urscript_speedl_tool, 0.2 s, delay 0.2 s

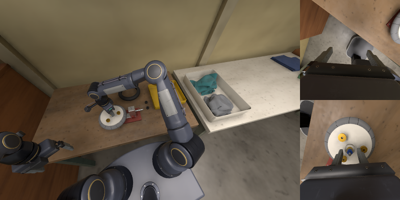R -270 601 337, 0 100 0, -76 0 65, 44. L -418 516 57, 0 100 0, 73 0 68, 110. Base. Camera 1507, 0 80 59, 100 0 0

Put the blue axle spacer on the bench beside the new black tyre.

speedl(in_tool([0.002, -0.002, -0.001, 0.00, 0.00, 0.00]), a=5) # right
rq_move(245) # right
speedl(in_tool([0.000, 0.000, 0.000, 0.00, 0.00, 0.00]), a=5) # left
rq_move(0) # left
set_base([0.000, 0.000, 0.00])
